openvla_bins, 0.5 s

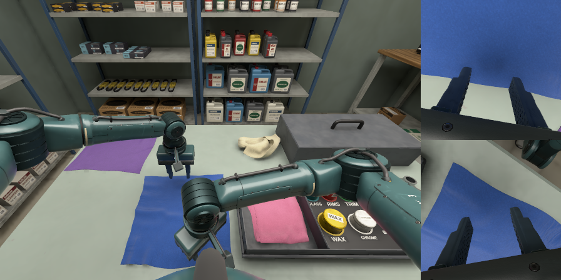R -19 263 449, 0 76 65, -71 46 -54, 49. L -108 120 629, -1 77 64, -100 0 -2, 49. Base. Head 0 40. Camera 546, 0 -77 -64

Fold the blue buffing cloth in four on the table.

103 132 125 128 177 170 113 132 131 145 128 128 128 114 128 128 128 128 128
